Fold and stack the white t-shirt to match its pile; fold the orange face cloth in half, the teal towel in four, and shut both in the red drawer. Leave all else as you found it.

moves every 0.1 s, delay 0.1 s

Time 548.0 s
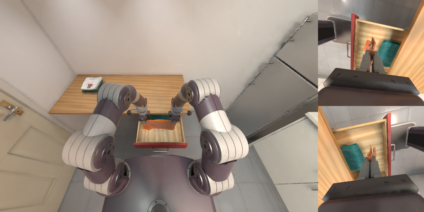C551 R532678350500600500502500400007e541563312 L477678349499600500498500600012e469566308 E500552

hold
hold
hold
hold
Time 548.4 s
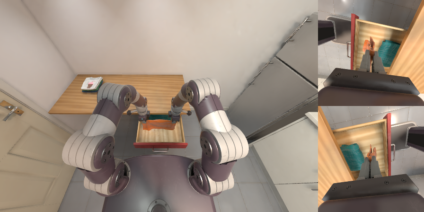C551 R532678350500600500502500400007e541563312 L477678349499600500498500600012e469566308 E500552

hold
hold
hold
hold
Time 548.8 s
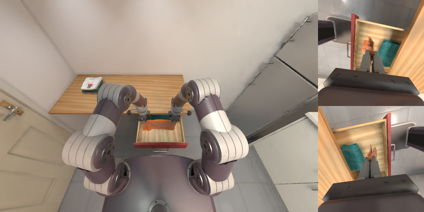C551 R532678350500600500502500400007e541563312 L477678349499600500498500600012e469566308 E500552

hold
hold
hold
hold
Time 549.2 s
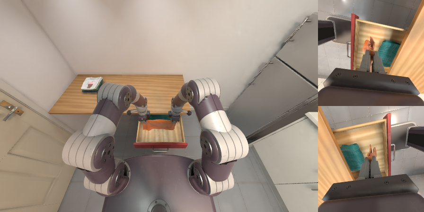C551 R532678350500600500502500400007e541563312 L477678349499600500498500600012e469566308 E500552

hold
hold
hold
hold
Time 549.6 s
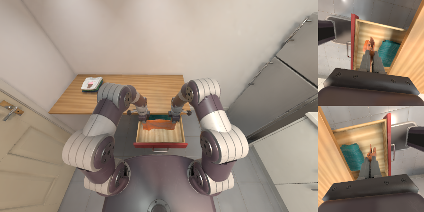C551 R532678350500600500502500400007e541563312 L477678349499600500498500600012e469566308 E500552

hold
hold
hold
R500504497 L500504497
